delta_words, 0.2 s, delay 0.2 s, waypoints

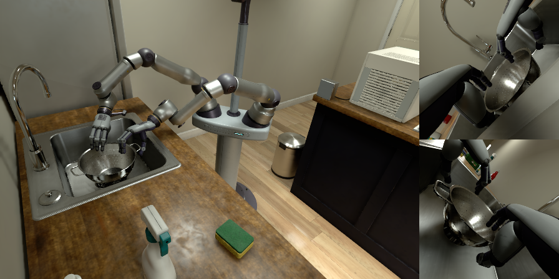R -469 687 959, -12 90 -42, 18 -40 -90, 67, tips 16 10 137, 26 93 138, 6 94 138, -16 98 134. L -312 660 892, -18 84 -51, 78 44 45, 72, tips 16 -7 137, 27 -96 138, 5 -96 138, -16 -96 134. Camera 1547, 3 55 84, 100 -5 0

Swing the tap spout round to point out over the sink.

R left 7 up 62 away 11 open 38t501478499i502520500m500522500r499517500 L right 13 up 60 near 2 open 34t500519500i501484501m500480500r498483500
